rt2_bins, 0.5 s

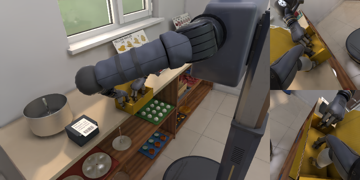R 482 -4 797, -1 2 -100, 20 98 1, 35, tips 16 24 124, 24 72 126, 7 75 125, -10 40 66, -21 39 59. L 479 146 824, 0 -4 -100, 1 100 -4, 4, tips 15 -48 123, 23 -67 125, 6 -66 124, -11 -43 56, -22 -42 51. Base. Camera -121 715 1433, 56 -64 -52, -78 -62 -8

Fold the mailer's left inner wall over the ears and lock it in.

0 179 112 128 129 128 127 152 127 125 128 127 129 128 128 127 128 128 128 128 128 128 128 181 112 129 128 128 125 255 128 128 128 128 129 127 128 128 128 128 128 128 128 128 128 128 128 128
